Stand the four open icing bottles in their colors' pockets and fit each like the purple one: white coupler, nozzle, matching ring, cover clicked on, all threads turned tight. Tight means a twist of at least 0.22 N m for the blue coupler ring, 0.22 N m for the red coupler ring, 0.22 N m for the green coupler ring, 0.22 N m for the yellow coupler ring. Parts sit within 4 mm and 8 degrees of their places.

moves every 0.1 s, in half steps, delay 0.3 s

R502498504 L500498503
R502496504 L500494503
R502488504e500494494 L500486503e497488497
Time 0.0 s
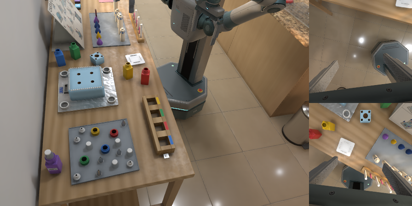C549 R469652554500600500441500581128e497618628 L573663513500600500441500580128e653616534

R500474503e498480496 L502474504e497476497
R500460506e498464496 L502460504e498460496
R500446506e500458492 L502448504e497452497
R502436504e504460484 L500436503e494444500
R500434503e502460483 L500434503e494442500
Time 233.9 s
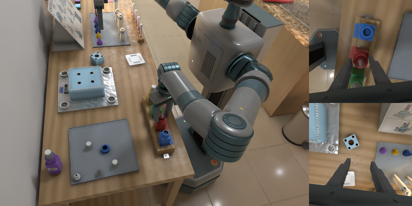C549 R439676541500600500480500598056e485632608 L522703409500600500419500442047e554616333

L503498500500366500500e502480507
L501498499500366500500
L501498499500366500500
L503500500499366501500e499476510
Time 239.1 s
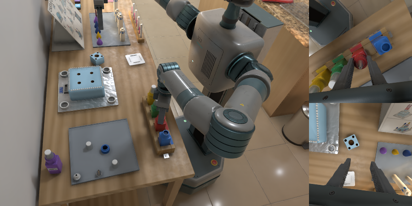C549 R439676541500600500480500598056e485632608 L522703408501600499478499403037e554613334

L503498503
L503498503501502499511
hold
L503496503
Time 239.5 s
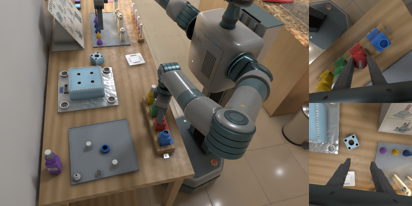C549 R439676541500600500480500598056e485632608 L522703408500600499470499405037e554614333

hold
hold
hold
L503494497
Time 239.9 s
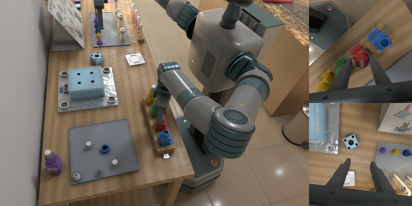C549 R439676541500600500480500598056e485632608 L522702409501600500469500405048e554614334

L503474500
L500446497
L491422486500494500500
L475414471500488500500e539456496
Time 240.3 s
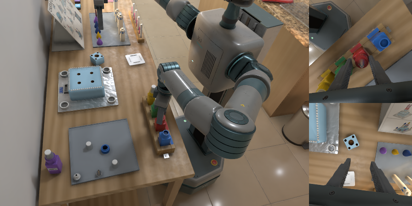C549 R439676541500600500480500598056e485632608 L522702409501600500469500405048e554614334

L451436447500482500500e538476489
L430466425500478500500e529500483
L416490409500476500500e516520482
L407498403500476500500e508524486
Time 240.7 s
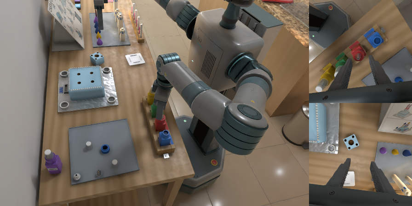C549 R439676541500600500480500598056e485632608 L518689405500600500474500403048e561606333

L405500402499476501500e500522492
L407502403499476501500e493520496
L408508405497474503500e484522499
L410516403497474503500e476526502
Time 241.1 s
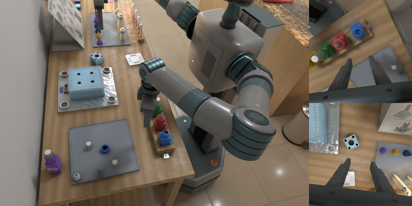C549 R439676541500600500480500598056e485632608 L505687392501600501486501401048e563609330

L411532407499474501500e468532506
L417550413499476501500e461540507
L431576428499476501500e462548506
L448596444497476503500e465556503
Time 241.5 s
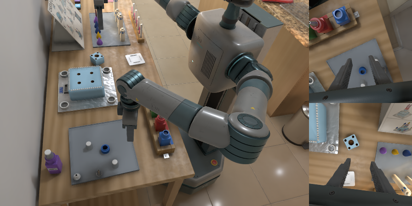C549 R439676541500600500480500598056e485632608 L489689376501600501501501400048e561612330

L469596466497480503500e472554501
L485580484497484503500e482544499
L497550494e489526500
hold
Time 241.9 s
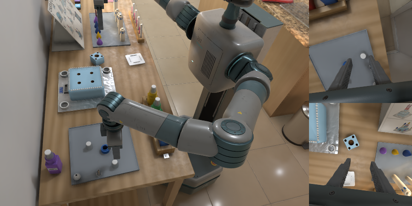C549 R439676541500600500480500598056e485632608 L477702364501600501515501401048e555620331

hold
hold
hold
L503522500500500500495
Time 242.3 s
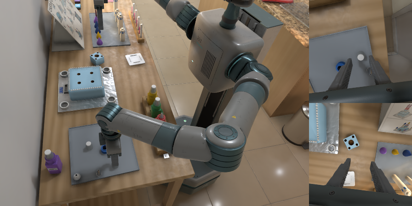C549 R439676541500600500480500598056e486632608 L476710362500600500521500402048e553625331

L503546500
L503562500
L503562500
L501552499
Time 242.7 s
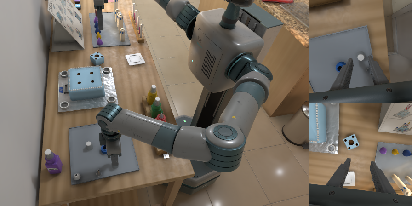C549 R439676541500600500480500598056e485632608 L476713363500600500520500402043e553627331

L503540500
L503524500
hold
hold
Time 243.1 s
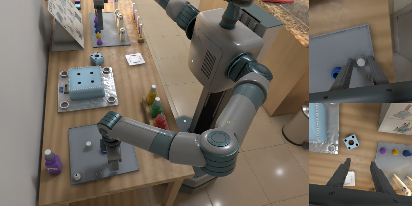C549 R439676541500600500480500598056e485632608 L476722363501600500520500402043e552631330

L503500500501500501460
L503500500501500501460e499496501
L503498500500500500470
hold
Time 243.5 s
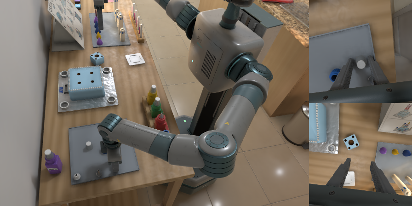C549 R439676541500600500480500598056e485632608 L476724363500600500520500402042e551633330

hold
L501498499
hold
hold
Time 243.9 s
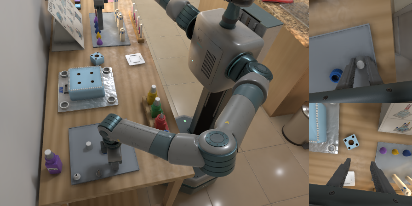C549 R439676541500600500480500598056e485632608 L476724363501600500520500402028e551632330

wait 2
L503474500
L503448500
L507412504501494501500
L515392511500490500500e517442502
L529382524500484500500e523434502
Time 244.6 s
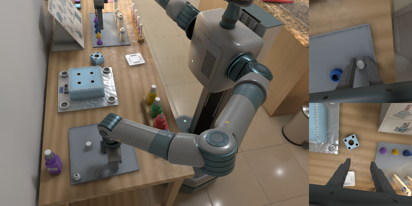C549 R439676541500600500480500598056e485632608 L476723363500600500520500402028e551632331

L541384538500480500500e524432503
L556398554501478499500e528440502
L568414565501476499500e528444502
L579434573501476499500e527450503
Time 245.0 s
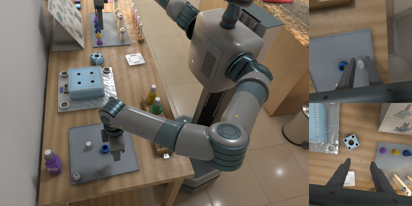C549 R439676541500600500480500598056e486632608 L479705365500600500527500404028e555623330

L587446580501476499500e527454503
L591460587501476499500e521460506
L594472590501478499500e514464508
L594482590501478499500e509466511
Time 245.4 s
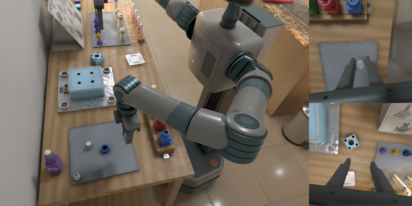C549 R439676541500600500480500598056e485632608 L490691376499600500540500408028e560613330

L596490591501478499500e502466515
L594494592501476499500e495466520
L593498588501476499500e490466523
L578498575501480499500e487470523
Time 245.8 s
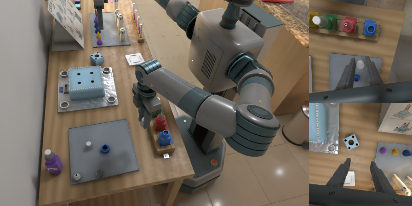C549 R439676541500600500480500598056e485632608 L505686391499600500552500414028e564606331

L562500557501486499500e487476520
L538500535
L520500516501496499500
hold
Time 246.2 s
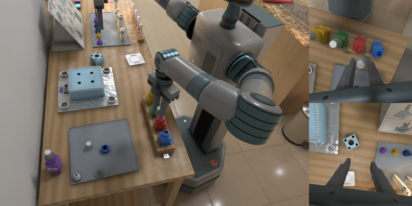C549 R439676541500600500480500598056e485632608 L519686405500600499562500422028e563599335

hold
hold
L501520501
L501540501
L503554500
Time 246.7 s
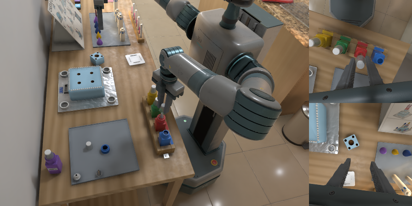C549 R439676541500600500480500598056e485632608 L522686408500600500564500424028e562597337

L503552500
L503542500
L503534500
L503520500
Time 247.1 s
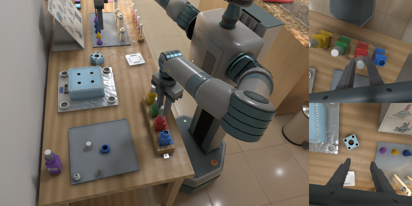C549 R439676541500600500480500598056e485632608 L522691409501600500564499423028e560600336

hold
hold
hold
hold
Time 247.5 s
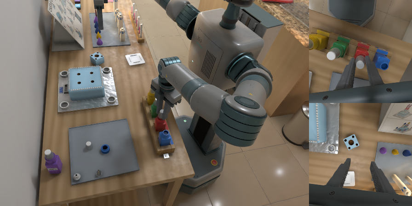C549 R439676541500600500480500598056e485632608 L522697409500600500564499423028e557604336

hold
L503504497503500500510
L503500497503500500508e504498498
L503498497
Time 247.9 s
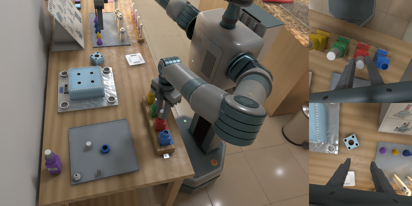C549 R439676541500600500480500598056e485632608 L522697409500600499564499423030e557604336

hold
hold
L504494501
L503484500
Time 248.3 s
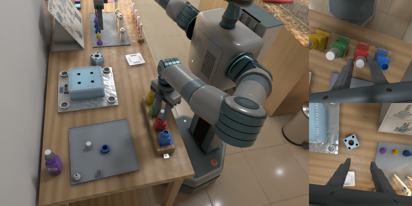C549 R438676541500600500480500598056e485632608 L522697408501600500564500423040e558604336

L501470499
L501456499
L503452500
L503462500
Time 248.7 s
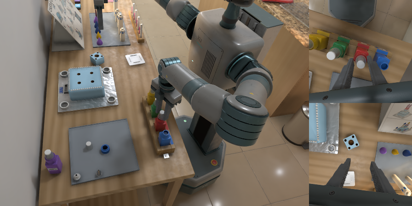C549 R439676541500600500480500598056e485632608 L522696409500600501564500423038e559602336

hold
hold
L501498499500500500474
hold
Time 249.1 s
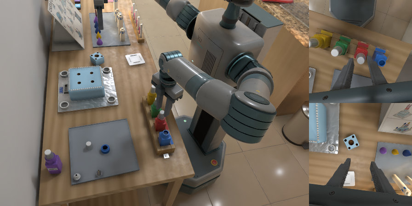C549 R439676541500600500480500598056e485632608 L522689409500600501564500423038e561599336

hold
hold
hold
hold
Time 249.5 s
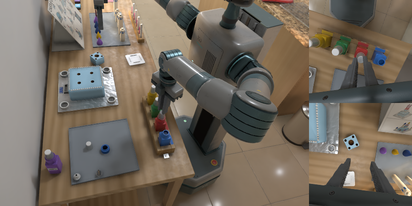C549 R439676541500600500480500598056e485632608 L522689409500600501564500423012e561599336

L504500498
L504506498
L504514498
L503520500
L503524500
L503524500
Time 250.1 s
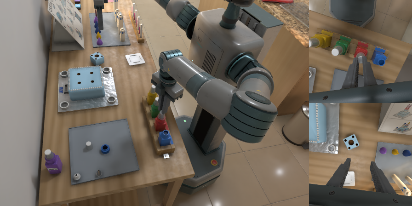C549 R439676541500600500480500598056e485632608 L522689409500600500564500423012e561599336

L503530500
L501532499
hold
hold
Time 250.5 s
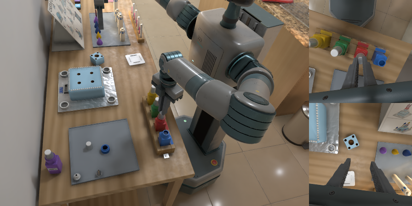C549 R439676541500600500480500598056e485632608 L522691409500600500564500424012e560600336

hold
L503512500e497500503
L503496500501500499523
L503492500
hold
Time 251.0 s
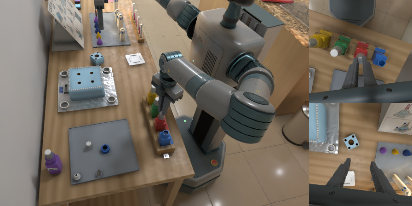C549 R439676541500600500480500598056e485632608 L522691409500600500564500424012e560601336

hold
hold
hold
L501500499
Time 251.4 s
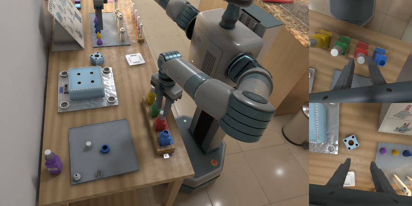C549 R438676541500600500480500598056e485632608 L522690409501600500564499423035e560599337

L501514499
L501528499
L503528500
L503518500
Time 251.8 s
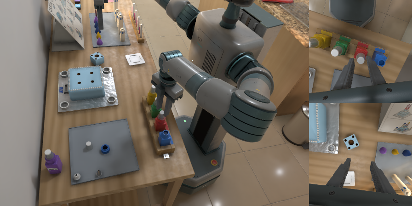C549 R439676541500600500480500598056e485632608 L522690409501600500564500423035e561599336

hold
hold
hold
L503498500499500501465
